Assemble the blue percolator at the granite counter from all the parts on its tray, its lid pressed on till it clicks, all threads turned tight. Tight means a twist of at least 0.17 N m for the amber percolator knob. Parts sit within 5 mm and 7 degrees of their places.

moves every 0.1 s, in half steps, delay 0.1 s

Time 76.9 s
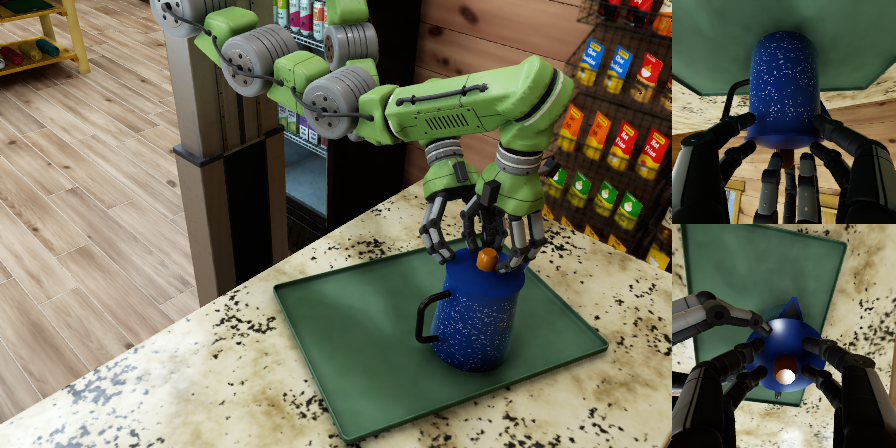C536 R564636417500600500559500419039t518472647i518527647m482527647r482472646e505595461 L557643427521566428596499527063t518540646i518461646m482459647r482540647e522638537

R495498505500470500500t500505500i500495500m500494500r500504500
Rt500505500i500495500m500495500r500504500
Rt500505500m500499499r500504500 Lm500505500
Rt500503499i500495499m500492498r500505499
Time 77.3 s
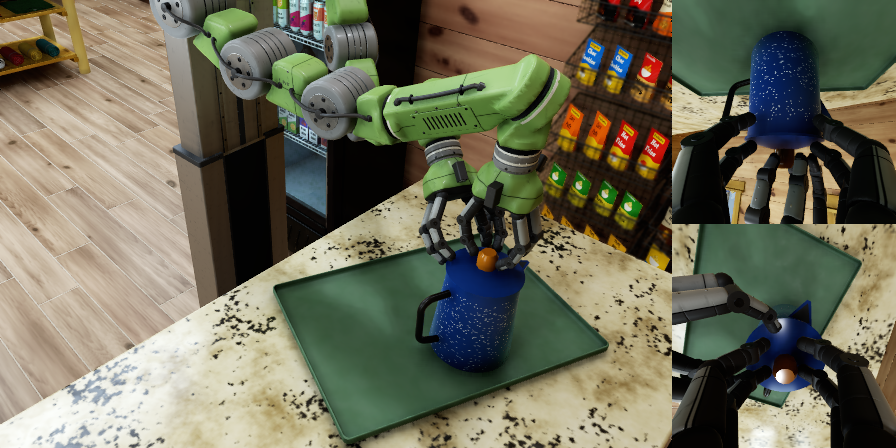C536 R564636418500600500572500431027t518479647i518521647m482523647r482478646e504596461 L557643427521566428596499527063t518540646i518461646m482460647r482540647e522638537

Rt500511495i500483493m500480492r500517493
Rt500518492i500473487m500469486r500528487
Rt500515493i500478489r500526488
R498496502500504500500t500505498i500491496m500474489r500523491
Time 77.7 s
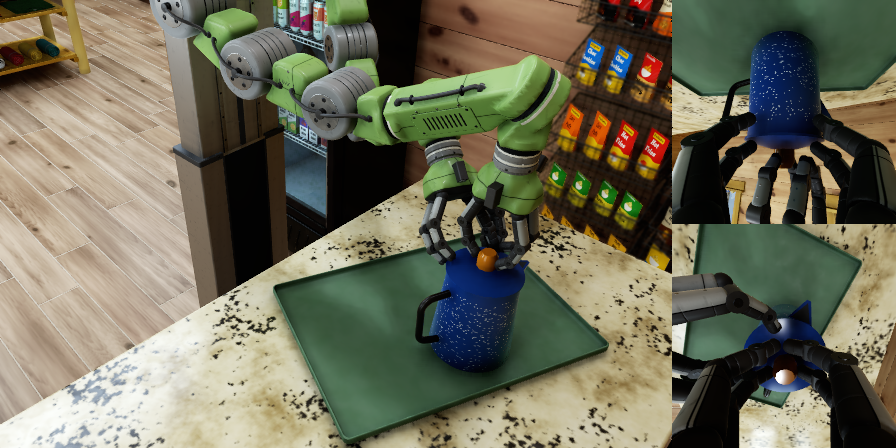C536 R564636418500600500572500431000t518492641i518504639m482521646r482480645e504596461 L557643427521566428596499527063t518540646i518461646m482460647r482540647e522638537

R500496500500520500500t500489505i500516507m500498500r500501501
R502498498500536500500i500517507 Lr500495500
R501498496500544500500i500515506m500497500r500501501
R501498496500544500500m500495500r500503501
